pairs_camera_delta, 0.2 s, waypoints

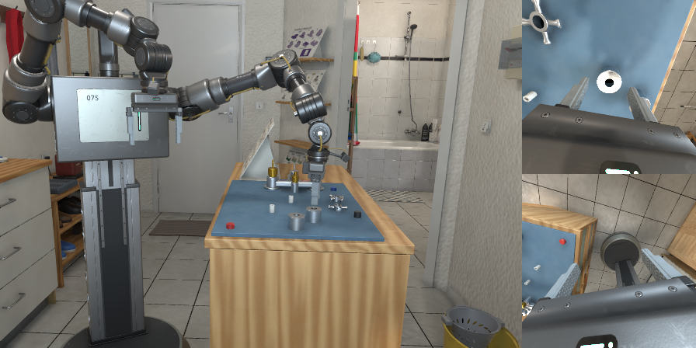R -278 -91 1090, -3 98 21, -90 7 -44, 110. L 173 75 1305, -3 98 21, -21 20 -96, 70. Base. Camera 1292, 3 -98 -21

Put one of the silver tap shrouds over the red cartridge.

R: position x=+0 y=+0 z=+0 | L: position x=-2 y=+10 z=+2 | base forward=+0 left=+0 turn_left=+0.0
